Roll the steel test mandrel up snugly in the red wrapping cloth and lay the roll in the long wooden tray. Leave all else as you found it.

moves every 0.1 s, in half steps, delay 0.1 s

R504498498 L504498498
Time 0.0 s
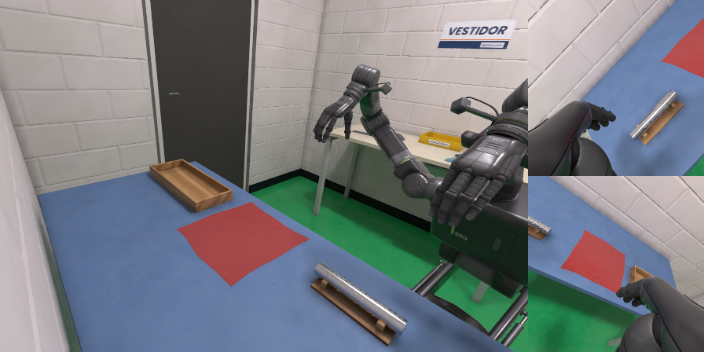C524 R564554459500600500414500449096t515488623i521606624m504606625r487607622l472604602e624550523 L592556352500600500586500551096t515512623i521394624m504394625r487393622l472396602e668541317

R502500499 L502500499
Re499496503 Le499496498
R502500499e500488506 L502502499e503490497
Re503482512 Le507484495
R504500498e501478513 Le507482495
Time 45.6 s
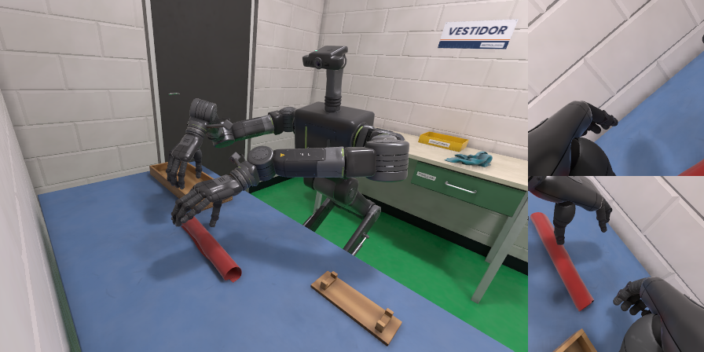C524 R447589428502600499459499409073t515503624i521591625m504591625r487592622l473589609e459576520 L464593381464591477575542550086t515504624i521404627m504402625r487401622l472401605e578548393

R536528420492520497500 L542512476522520476500t500491501i500496500
R536528420491520495500e537500437 L541512479522520474500t500499500i500499500m499502500
R534528421491520495500 L540512477523520473500t500495500i500504500m500501500
R532524426492520497500 L536512483522520476500t501486500i500510500m500504500
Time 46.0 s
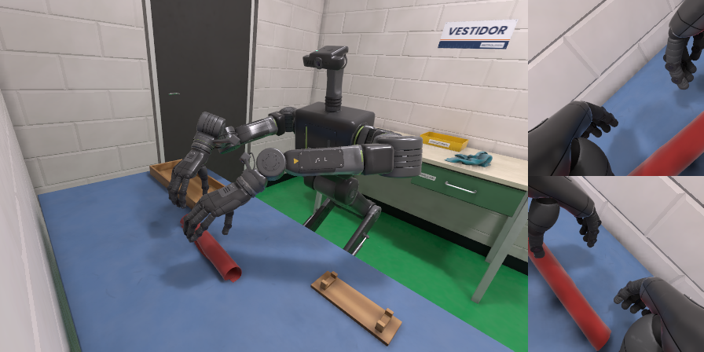C524 R455595410504600494447497415077t515501624i521593625m504593625r487593622l473591609e466577508 L473597376480598496588520544077t515497625i521405626m504406625r487407622l473405607e583545391

R524516453495512498500 L524508490515514485500t500501499i500499499m500501500
L511502500
R501498502 Li500495499
Lt500504500
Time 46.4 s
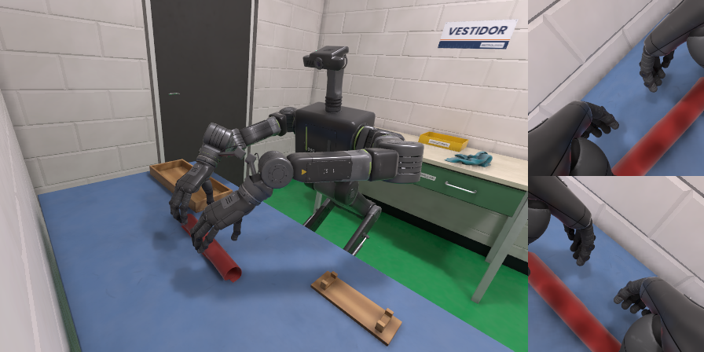C524 R459599399505599490440495420077t515501624i521593625m504593625r487593622l473591609e472577499 L478599373491599508593505536072t515495624i521409625m504408625r487407622l473405607e583548391

hold
hold
hold
hold
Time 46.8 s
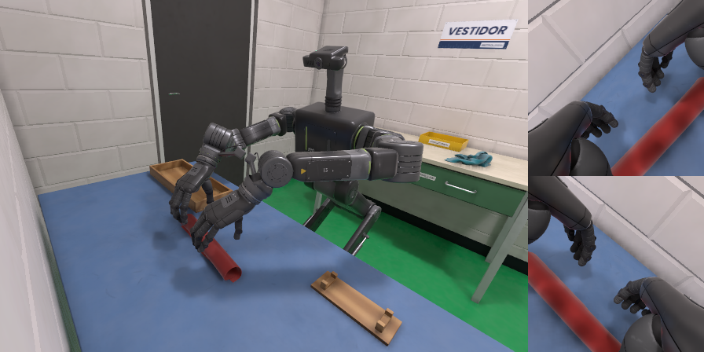C524 R459599399505599490440495420077t515501624i521593625m504593625r487593622l473591609e472577499 L478599374491599508593505536077t515499624i521407625m504407625r487407622l473405607e583548391

hold
R499520503t500505500i500493500m500495500r500496500l500495501 L500520504t500495500i500506500m500505500r500504500l500504502
R497540503500502500500l500495501 L500542504499502498500
R497554503t500505500i500494500m500495500r500496500l499497500 L500554504t500495500i500506500m500505500r500504500l500504501e487522501
R497546503t500505500i500494500m500495500r500496500l499502499 L499546503t500495500i500506500m500505500r500505500l500506501
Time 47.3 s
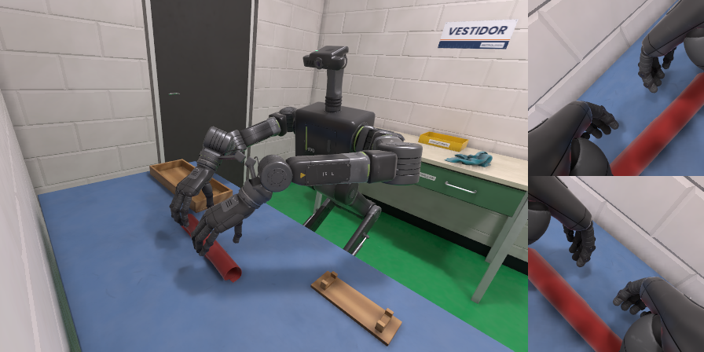C524 R459603399505599490439495421069t515504624i521587625m504589625r488590622l474584611e473580500 L478603374492599508593505536069t515496624i521412625m504411625r487410622l473409608e583550391

R500542504t500505500i500494500m500495500r500496500l499503498 L502540504t500495500i500506500m500505500l500506500
R502534504t500505500i500494500m500495500r500496500l499504498 L502534504t500496500i500506500m500505500r500505500l500506500
R502518504t500505500i500495500m500495500r500495500l499508498 L501520502t500496500i500506500m500505500r500505500l500505500
R502506504t500505500i500495500m500495500r500495500 Lt500496500i500505500m500505500r500505500l500506500
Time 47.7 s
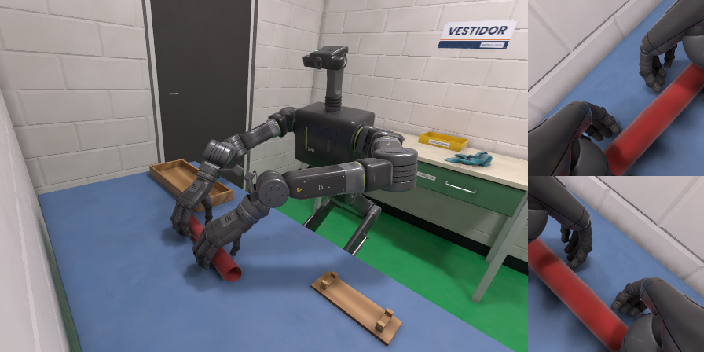C524 R459612400505599490439495421057t515510624i521580625m504583625r488586622l473582611e473584501 L478612374492599508593505536058t515490624i521419625m504417625r488415622l473416609e582553391

Rt500504500i500495500m500495500r500495500 Lt500496500i500505500m500505500r500505500l500506500
Rt500504500i500496500m500495500r500495500 Lt500496500i500505500m500505500r500505500l500505500
Rt500504500i500496500m500495500r500495500 Lt500496500i500504500m500505500r500505500l500505500
Rt500504500i500496500m500495500r500495500 Lt500496500i500504500m500505500r500505500l500505500
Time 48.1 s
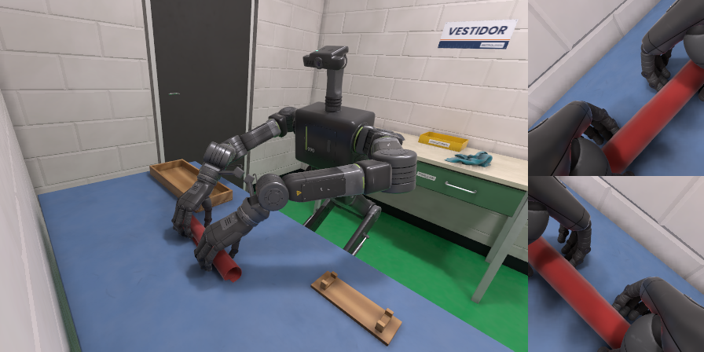C524 R459613400505599490439495421046t515514624i521574625m504577625r488580622l472590609e473585502 L478613374492599508593505536047t515486624i521425625m504423625r488421622l473423609e582554391

Rt500504500i500496500m500495500r500495500 Lt500496500i500504500m500505500r500505500l500505500
Rt500504500i500496500m500495500r500494500 Lt500495500i500504500m500505500r500505500l500505500
R501498502t500504500i500496500m500495500r500494500 Lt500495500i500504500m500505500r500505500l500505500
Rt500504500i500496500m500495500r500494500 Lt500495500i500504500m500505500r500505500l500505500
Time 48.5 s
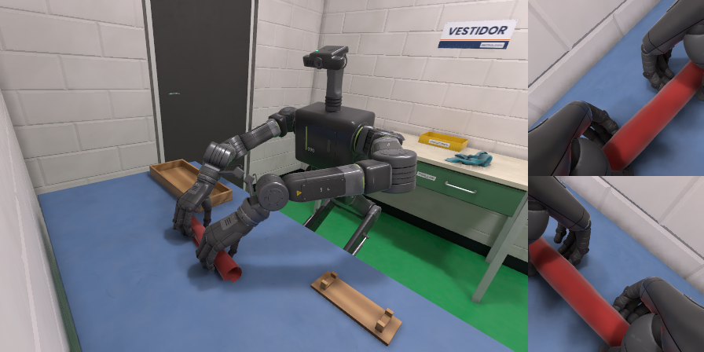C524 R459613400505599490439495421037t515518624i521570625m504571625r488573622l472590609e473585502 L478613374492599508593505536037t515482624i521430625m504429625r488427622l472429609e582554391

Rt500504500i500496500m500495500r500494500 Lt500494500i500504500m500505500r500506500l500505500
Rt500504500i500495500m500495500r500494500 Lt500494500i500504500m500505500r500506500l500505500
Rt500505500i500494500m500495500r500494500 Lt500493500i500505500m500505500r500506500l500505500
Rt500506500i500493500m500494500r500494500 Lt500497499i500506500m500505500r500506500l500505500
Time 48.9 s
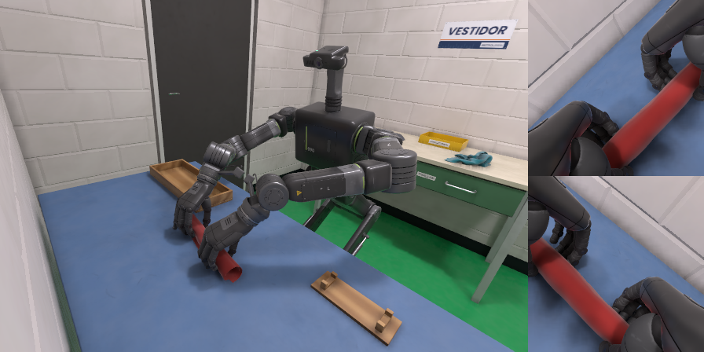C524 R459613400505599490439495421031t515521625i521568626m504565626r488565622l472590609e473585501 L478613374492599508593505536031t515480625i521433626m504436625r488434622l472436609e582554391

Rt500503499i500497499m500494499r500494500 Li500507499m500505500r500506500l500505500
Rt500502499m500493499r500494500 Li500503499m500506500r500506500l500505500
Rt500505499i500494499m500497499 Lm500506499r500506500l500505500
Rt500515497i500489498m500496498 Lm500507499r500506500l501505500
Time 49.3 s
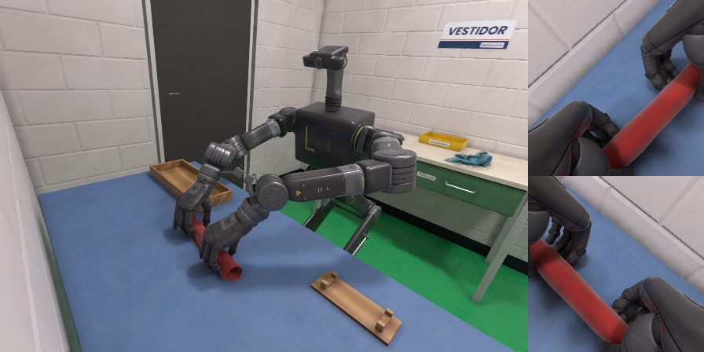C524 R459613399505599490439495421030t515520625i521567626m504562626r488558622l472590609e473585501 L478613374492599508593505536029t515481625i521435626m504440626r488442622l472442609e582554391

Rt501526494i500485496m501494497l500499500 Lm500505499r500506499l501505500
R500496504t502533491i499481494m501492496 L502496504t500485498i500506499m500504498r500500499l500498500
R499486503l500499500 L502484504t501474495i500511497m500507497r500500499
R501470502r500498499l500498500 L501470502t502466490i500515495m501509495
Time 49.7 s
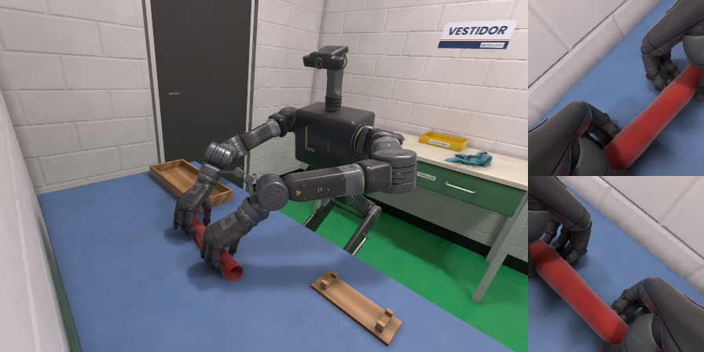C524 R459613400505599490439495421028t516520625i521566626m504561626r488557623l472589609e473585501 L478613374492599508593505536029t516483625i521436625m504442626r487446622l473447609e582554391

R501450502 L499450503t502466490i499517494m501511495r500502500l500499500
R502440504m500491496l501498500 L500440504l500501500
R502454504l501498500 L500454506
R502476504 L502476506t501467490i500518494m500512495r501504499l500502500
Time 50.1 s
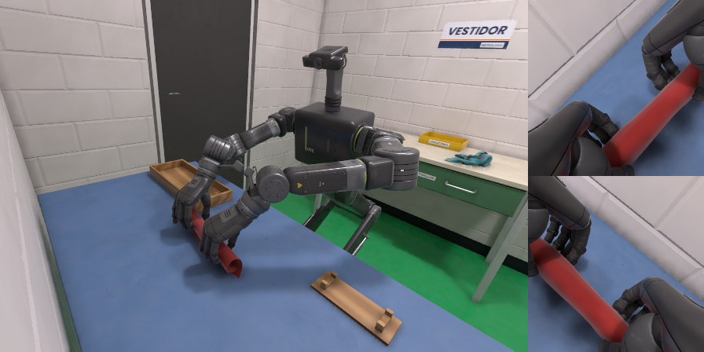C524 R458607400505599490439495421027t516522625i520566626m504562626r487558623l472587609e473582501 L478607374492599508593505536027t517480625i520435626m504441626r487444623l472444609e583551391

R501490502
Rt501531490m501490496r501494498l500499500 Lm501513495
hold
Rl500499500 Lt500466490i500518494r501506497
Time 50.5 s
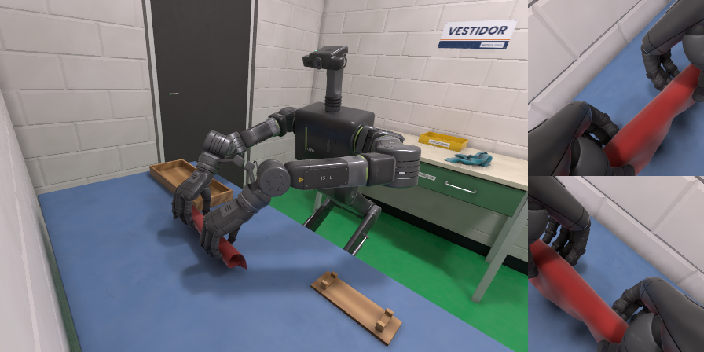C524 R459604399505599490439495421028t518521625i520566627m504562626r487558623l473585609e473580500 L478605374492599508593505536026t518480625i521436626m503441627r487445623l472446609e583550391

Rm500490496l500499500 Ll501501500
Rl500499500 Li499519494
Rt500534490i500480494l500499500
R502476504i500480493m501490496l500499500 L500478504t500466489m500512495e495490504
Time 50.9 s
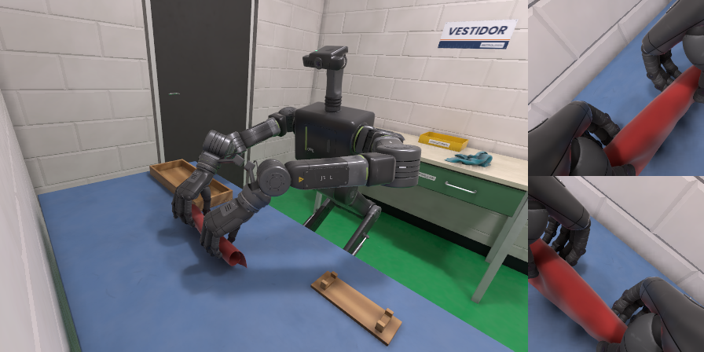C524 R458604400505599490439495421029t518519625i520566626m504562626r488557623l472583609e473580500 L478604374492599508593505536025t518480625i521436626m505442627r488445622l473447609e583550391

R499442507l500499500 L499442507l500501500e494472507
R490420524498498501500t500535489i500479493m501489496l500499500 L491418525m500512495r500504498
R477426555l500499500e466474533 L478426557498498501500i500519494
R459452584500496500500r500495498l500499500e453494560 L463454589t499466490m501512495
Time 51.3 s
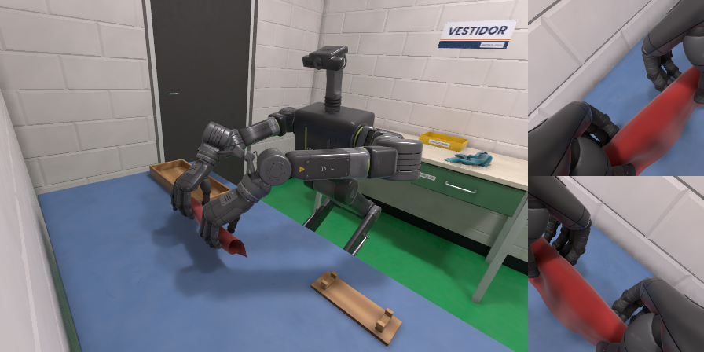C524 R458596401505599490439495421029t519519626i521566627m504561626r488556622l472582609e471577500 L477596375492599508593505536024t519479625i520436626m504443627r487446622l473447609e583545392

R449476601m500489495l500499500e450510579 L453478606500496500500
R447490606499494498500t498536489l500499500e454518588 L451490611t499466489i499520493l500501500
R447494608499494498500l500499500e460518592 L451494613500496500500t498466489m501512494
R447494608500494500500m500489495l500499500e467516594 L453494612500496500500t498466489r501503499
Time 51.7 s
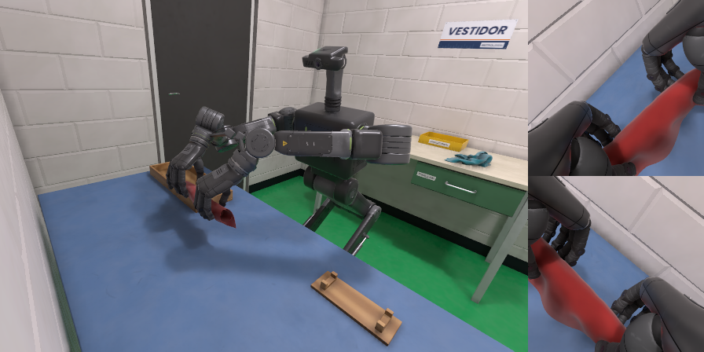C524 R449591419505599489441494420028t520520625i522565627m504561627r487555622l472581609e462578516 L469591394491599507592505538022t520478625i522436626m504444627r487446621l472448609e575539396

R445494609i498479493l500499500e472512594 L452494615500496500500
R445494609500494500500l500499500 L451496613502496499500
R445494609m501488495l500499500 L451496611502496499500
R445494609502494499500i500479493l500499500 L453494610500496500500e429494559
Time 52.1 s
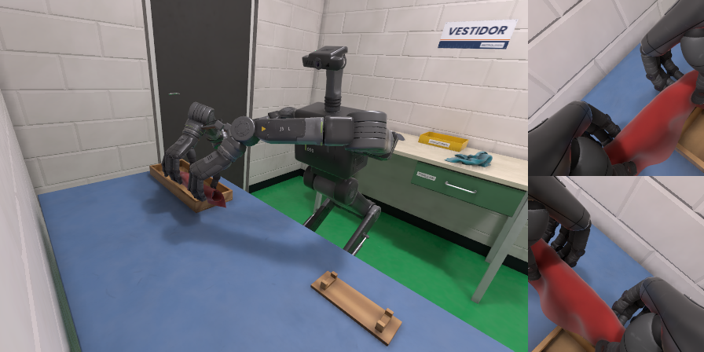C524 R438591440505599489444494418028t519520626i520565627m503561627r487554622l472580609e456581535 L459591416491599507591505541022t522477625i522436626m504445627r488447621l472448609e563534404

R447494606l500498500 L454494610e432494565
R448492606502496499500t499536489 L455492607501496502500e432494571
R448492606500496500500 L455496607r500502499e432520567
R452504598500494500500i500478493l500498500 L459506599500498500500e437546558
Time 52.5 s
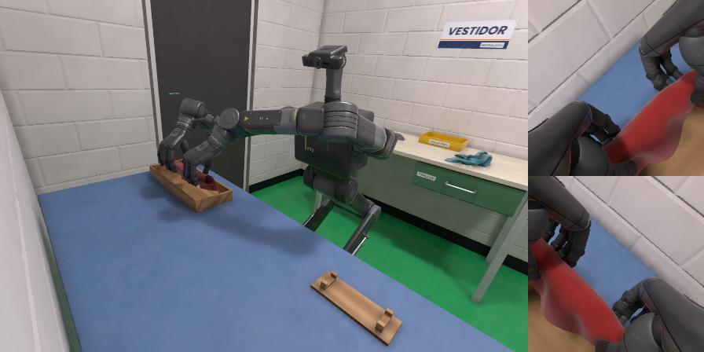C524 R427591462506599490446495416028t520520626i520565627m504561627r487554622l472578609e455581554 L449590438491599507590505544021t522477625i522436626m504445627r488448621l472448609e550533417

R460524577 L467524578500498500500e447568544
R476532551t498536488 L479532550e463562530
R490518524i500478492m501487494l501498500 L494520522
R500498506t498537488
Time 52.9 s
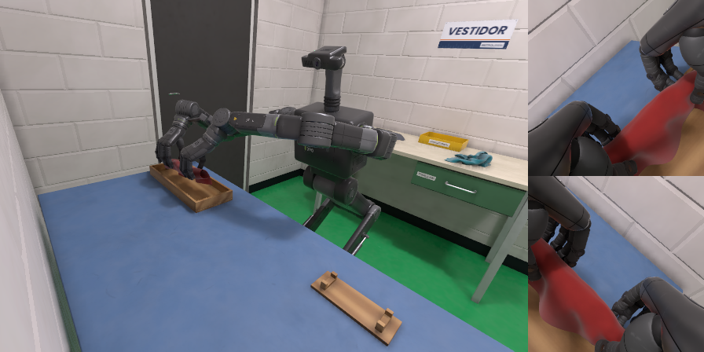C524 R419596478507599490448495414028t520520626i520565627m504561627r487554621l472576609e457582568 L441596455492599506589504546021t523477625i522436626m504445626r487448621l472448609e539543427

hold
Rt498535488l500499500
Rt497530491i500481493m500489495
Rt496525494i500484495m500490496
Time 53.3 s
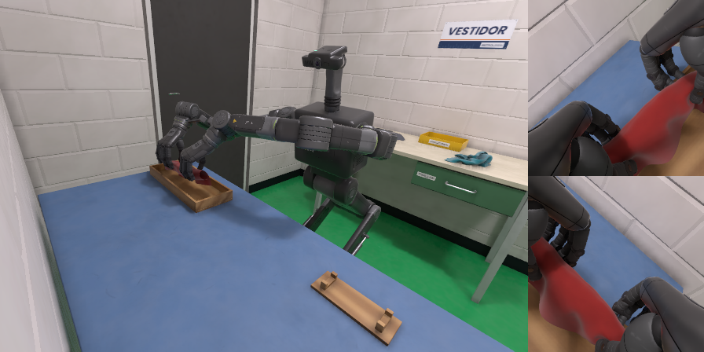C524 R419596479506599490448495414026t520521626i520565627m504560627r487552621l473575609e457582569 L441596456491599506589505546020t523476625i522436626m504445626r487448621l472448609e539544427

Rt496519496i501487496m500492497r500501500
Rt495516497i501488497m501493497
hold
hold
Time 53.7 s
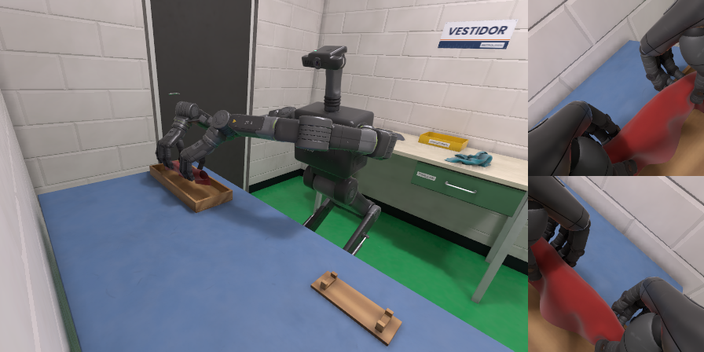C524 R418597479507599490448495415027t520520626i521564627m504560627r488553621l473574609e457582569 L441596456491599506589505546020t523476625i522436626m504445626r487448621l472448609e539544427

Rt496518496
Rt496519496i499487496m500493497
Rt496521495
Rt496522495i499486496 L504494500
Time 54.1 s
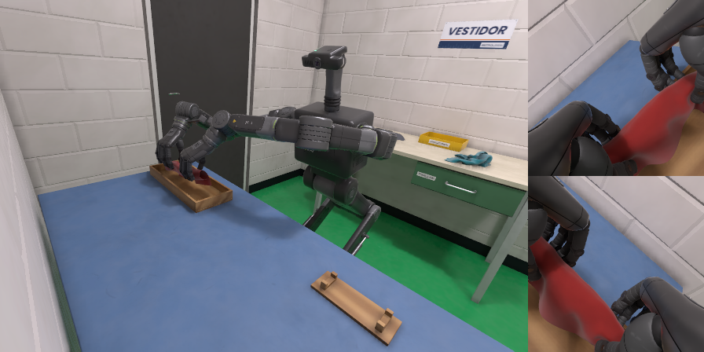C524 R418597479506599490448495415027t520520626i522564627m504559627r487553621l473574609e457582569 L441596456491599506589505546020t523476625i522436626m504445626r487448621l472448609e539544427

Rt496523495m500492497
R503508501t497524494i499485495 L504510498e496520500
R504532498t497525494i499484495l500499500 L506534498e495550493
R510544502t496523495i499485496 L512544502e497564488
R515532511t497524494i499485495 L519534509e498554490
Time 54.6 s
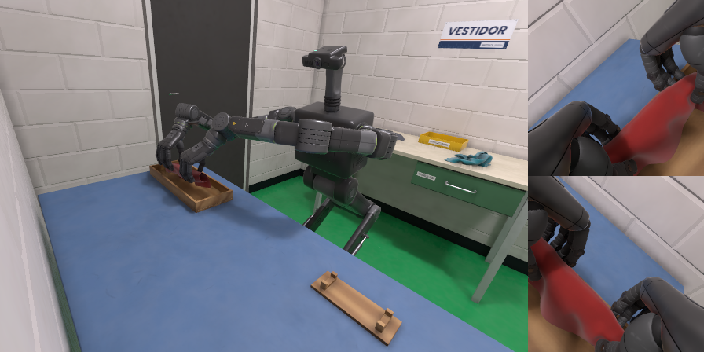C524 R418600479506599490448495415026t520520626i521564627m503559627r487553621l472574609e457583569 L441600455491599506589505546021t523476625i522436626m504445627r487448621l472448609e539548427

R523516519 L525518520e502542490
R525512524t498522494i499484495m501493497l500499500 L527512523l500501500e501532493
R527522523t498515496i500488496m501495497 L524512522e500522496
R524530521t498511497i500490497m501495498 L521516519e501514497
